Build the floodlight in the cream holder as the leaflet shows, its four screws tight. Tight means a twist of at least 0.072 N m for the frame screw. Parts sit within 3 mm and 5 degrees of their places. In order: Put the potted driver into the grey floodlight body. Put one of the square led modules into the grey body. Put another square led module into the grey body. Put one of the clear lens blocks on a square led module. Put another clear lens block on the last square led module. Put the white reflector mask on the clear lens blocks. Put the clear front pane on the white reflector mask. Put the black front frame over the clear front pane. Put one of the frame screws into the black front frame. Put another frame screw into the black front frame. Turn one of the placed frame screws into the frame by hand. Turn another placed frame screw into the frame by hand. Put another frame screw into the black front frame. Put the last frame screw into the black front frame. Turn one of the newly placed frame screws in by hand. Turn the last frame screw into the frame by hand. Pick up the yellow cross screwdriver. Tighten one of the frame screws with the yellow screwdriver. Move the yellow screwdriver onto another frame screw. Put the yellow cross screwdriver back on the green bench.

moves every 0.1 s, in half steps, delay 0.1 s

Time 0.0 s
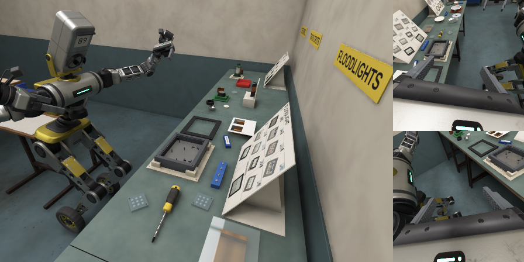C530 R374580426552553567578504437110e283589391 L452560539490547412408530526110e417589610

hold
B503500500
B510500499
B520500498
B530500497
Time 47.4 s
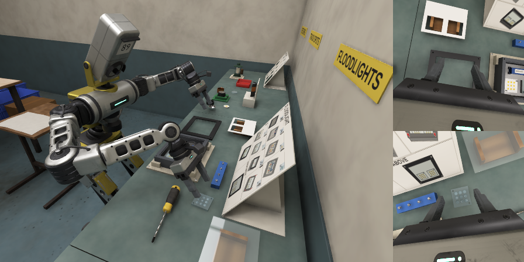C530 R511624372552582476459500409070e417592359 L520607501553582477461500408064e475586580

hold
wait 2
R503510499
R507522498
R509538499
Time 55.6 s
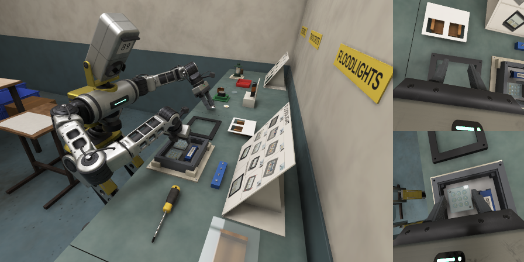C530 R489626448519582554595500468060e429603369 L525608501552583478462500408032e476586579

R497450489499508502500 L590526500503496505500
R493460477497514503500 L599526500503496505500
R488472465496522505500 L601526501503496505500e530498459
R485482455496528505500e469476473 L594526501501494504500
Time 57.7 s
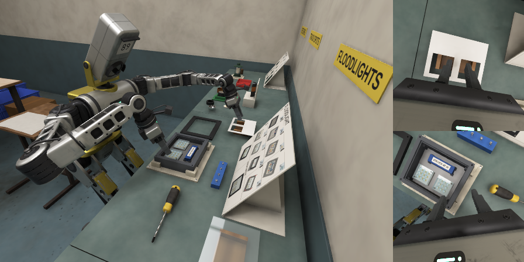C530 R476611408542589515535499406060e404588353 L565624501546587484468500405031e490589560

R483492442497534497500 L503542499
R480492445497536495500 L500526500
R480492445500536494500 L500514500
R482492444501534492500
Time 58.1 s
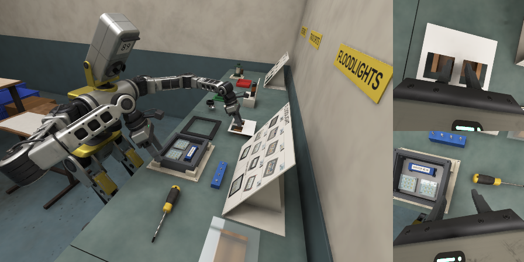C530 R472610395547588502509497400060e395587351 L566633501546587484468500405031e490592560

R482492444499534491500 L500502500
R480492445499534491500
R483494448501532492500
R490496467500518494500
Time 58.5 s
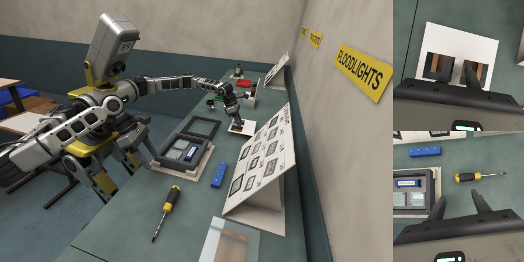C530 R468608383551585489482498402060e385588350 L566634501546587484468500405031e490593560

R497498491499506497500
hold
hold
L500500500500500500493
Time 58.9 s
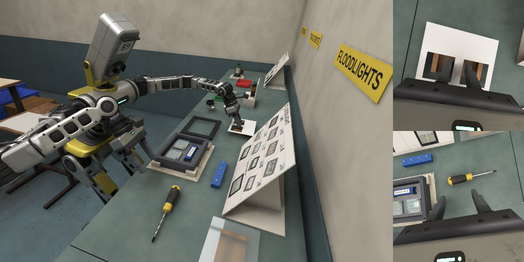C530 R467607379552584484473498404060e383588350 L566634501546587484468500405031e490593560

hold
L500500500500500500493
hold
L500500500500500500493
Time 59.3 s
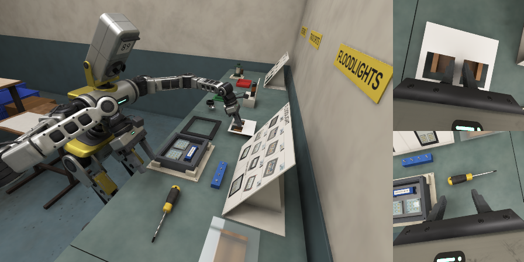C530 R467607379552584484473498404060e383588350 L566634501546587484468500405020e490593560

hold
R499500497500502500500 L500498500500500500493
R493498481501512498500 L500492500
R488496465502520494500 L498482499
R490496467500518494500 L497468497
R492496480499512496500 L492458493
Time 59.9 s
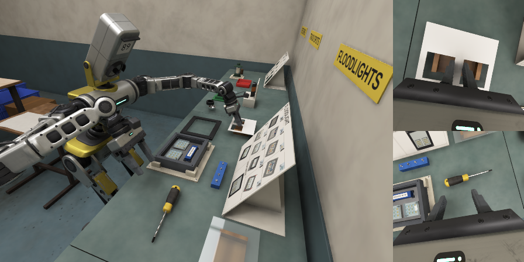C530 R466607375553583480466500406060e380588349 L566632501546587484468500405019e490592560

R496498492 L477458480
R499500497500502500500 L459466466
L442478452
L429492441
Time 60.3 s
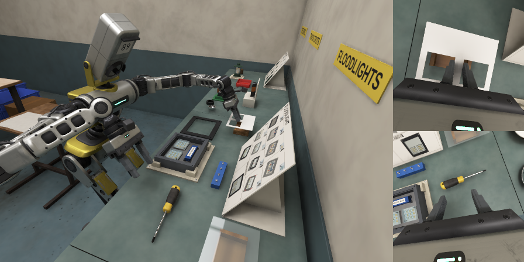C530 R464607372553582477461500408060e378588349 L559622495546587484468500405019e490589559

L422496435
L419498432
L417498431
L419498432502500501500e514488463
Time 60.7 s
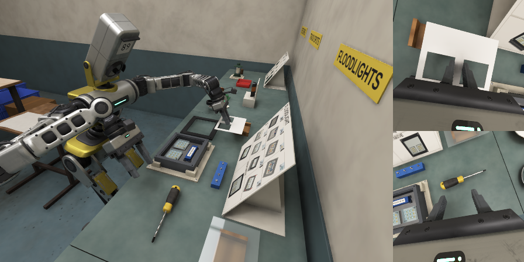C530 R464607372553582477460500408060e378588349 L544622483546587484468500405019e492588557

Re497492501 L419498432e515484452
L417500431
L419500432
L421498433
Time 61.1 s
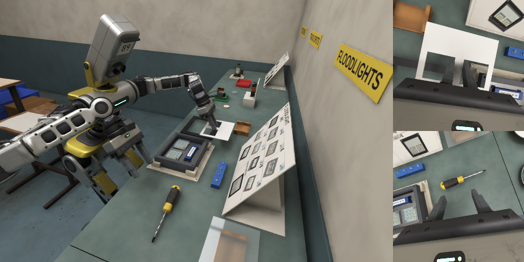C530 R465606372553582477460500408060e378587350 L526621467546587485468501405019e495586546

R500500500 L419498432
L417498431
L419498432
L420498434
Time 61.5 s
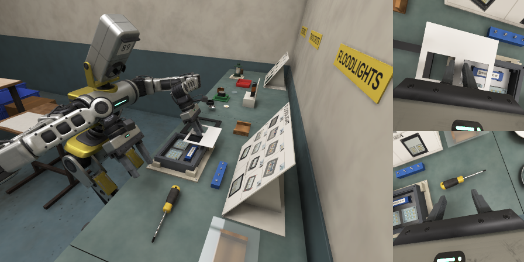C530 R464607372553582477460500408060e378587350 L508621452546588485468500405019e498584530

L427502439
L436506446e488490427
L453510462e489496448
L473512479e494502473
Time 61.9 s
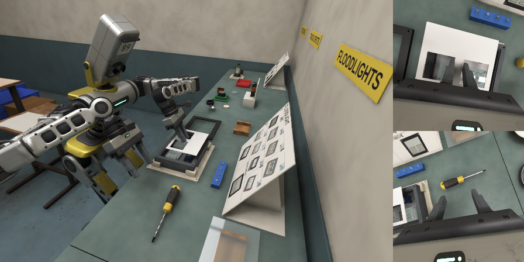C530 R465606372553582477460500408060e378587350 L492621438546588485468501405019e496582512

L489514490
L497510497
hold
hold
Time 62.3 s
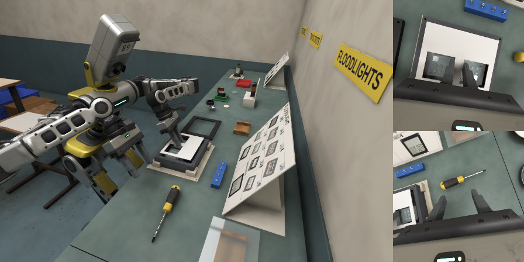C530 R464607372553582477460500408060e378588350 L488624435546588485468500405019e495582508

hold
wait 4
L501504498
L501508498
L500512500
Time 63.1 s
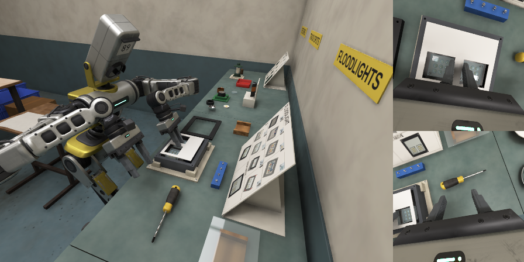C530 R464607372553582477461500408060e378588350 L488625435546588485468500405019e495583508

L500514500498500499500
L500516500
L500514500
L500510500
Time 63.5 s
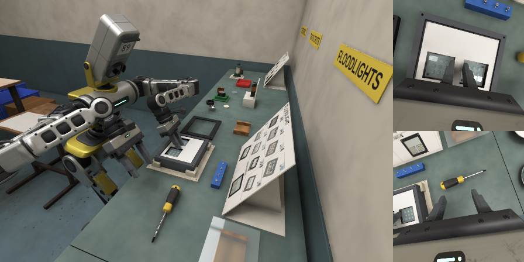C530 R465607372553582477461500408060e378588350 L488628435546587484468500405019e496584508

L500506500
hold
L500504500500500500510
L500504500500500500505
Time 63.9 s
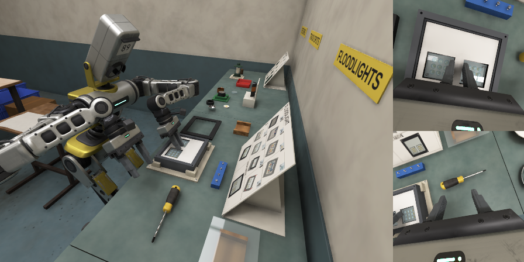C530 R464607372553582477461500408060e378588350 L488629435546587484468500405022e496585508

L499504502502500501500
hold
hold
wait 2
L500496500
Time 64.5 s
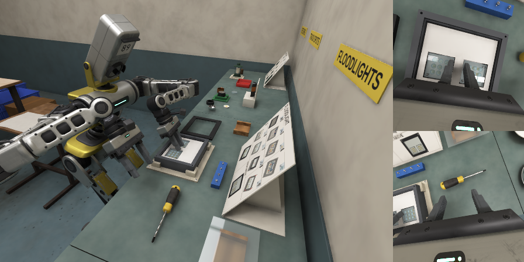C530 R464607372553582477461500408060e378588350 L488629435546587484468500405024e496585508

L500486500
L500468500
L500454500
L500450500e493456502
